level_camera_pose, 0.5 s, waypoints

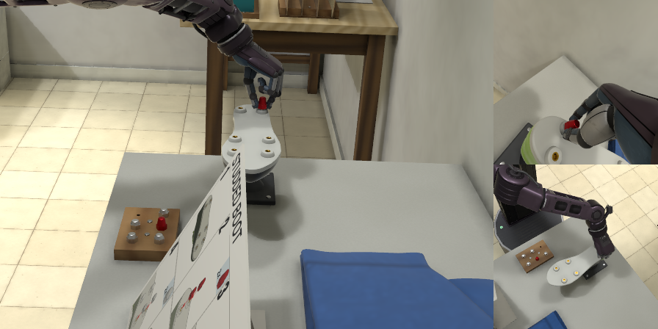R 51 531 1387, 0 100 0, 100 0 0, 4, tips 12 27 105, 13 50 106, 6 37 59, -8 35 53, -18 34 47. Base. Camera 1499, 2 43 90, 100 -4 0
R513633597500600500600500500004t500500500i500500500m500500500r500500500l500500500 B500500500

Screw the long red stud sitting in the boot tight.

R513633597500600500600500500010t495497499i507503499r500500499
